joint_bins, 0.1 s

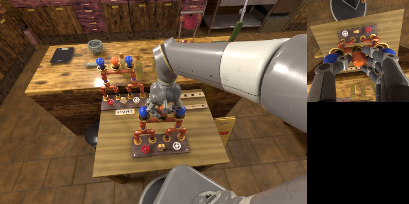R joints 23 5 80 119 -25 71 -76, 296 331 396, 0 0 -100, -43 90 0, 41, tips 0 -30 175, 30 18 175, 0 34 179, -30 18 176. Torso joints 844. Base. Head 32 55. Camera -1 195 922, 48 30 -82, 53 -85 0

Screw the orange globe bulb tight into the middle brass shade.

122 127 122 128 129 128 165 43 128 128 128 128 128 128 128 128 128 128 128 128 128 128 128 128 128 128
